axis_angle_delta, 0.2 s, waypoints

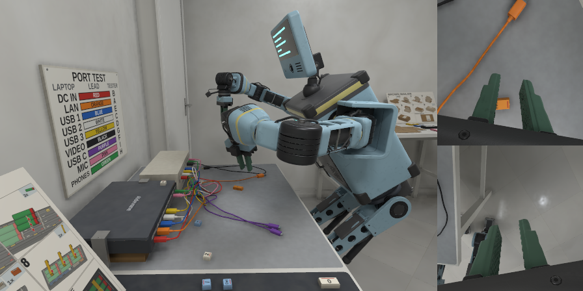R 511 -260 207, 3 1 -100, 35 -94 0, 23. L 431 149 80, -23 -24 -94, -74 67 1, 25. Base. Camera 513 1049 398, 2 -97 -25, -100 -2 -3

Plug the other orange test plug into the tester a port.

right position: 0.0 0.0 0.0
left position: -2.5 -4.0 0.0; rotation: -0.04 0.03 -1.00 15.3
base: 0.0 0.0 0.0
